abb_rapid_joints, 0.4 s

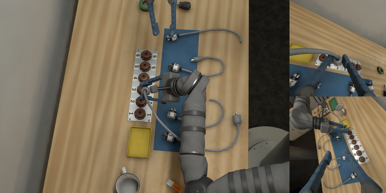R joints 89 14 -69 39 -114 129 -106, 641 -68 287, -30 55 -78, 95 11 -28, 45. L joints 70 33 -79 108 61 -101 130, 649 116 152, 71 4 -71, 32 -91 27, 30. Camera 378 610 1498, 18 -33 -93, -93 -37 -5
T_ROB_R: MoveAbsJ [89.2,14.4,-69.0,39.3,-113.9,129.5,-106.0], vmax, fine, tool0;
T_ROB_R: g_MoveTo 45.4;
T_ROB_L: MoveAbsJ [69.6,33.0,-78.7,108.3,61.2,-100.9,130.1], vmax, fine, tool0;
T_ROB_L: g_MoveTo 30.0;

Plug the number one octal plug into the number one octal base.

T_ROB_L: MoveAbsJ [69.4,30.3,-85.5,101.4,58.8,-109.1,129.0], vmax, fine, tool0;
T_ROB_L: g_MoveTo 0.2;
